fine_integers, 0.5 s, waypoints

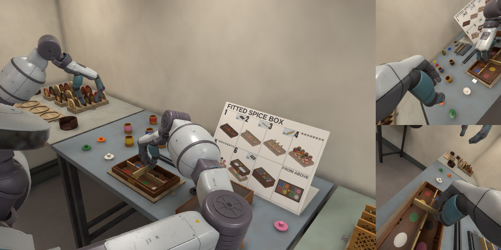R 632 339 855, -1 5 -100, -31 95 5, 0, tips 22 47 152, 35 67 154, 10 67 154. L 495 619 1067, 0 0 -100, -100 0 0, 36, tips 21 -30 153, 30 -86 155, 6 -86 154. Base. Camera 238 -608 1511, 47 77 -43, 86 -51 1
63225,33939,85526,4856,-30969,-761,0,2167,4743,15210,3451,6656,15399,1021,6681,15367,49467,61940,106714,-22204,22211,-4,3560,2144,-2988,15294,2961,-8573,15466,601,-8603,15426,0,0,0

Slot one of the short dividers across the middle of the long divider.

63405,34024,83432,4840,-30944,-762,0,2321,7169,14204,3085,5297,14809,795,5419,14702,49569,61994,106605,-22214,22219,3,3562,2110,-2962,15301,2957,-8597,15470,602,-8612,15422,-12,3,-1
